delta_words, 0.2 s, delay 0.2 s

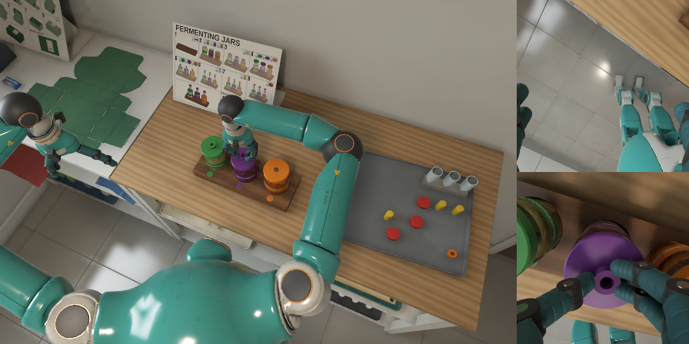R -114 938 545, 1 100 0, 100 -1 -10, 13, tips 0 -15 144, 12 15 146, -12 17 146. L -504 747 416, 0 100 0, 99 0 12, 126, tips 0 75 145, 12 -74 147, -12 -74 147. Base. Camera 1088, -6 89 46, 100 7 0

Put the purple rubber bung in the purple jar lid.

R open 7t500496500i500504500m500504500 L right 0 B500500500
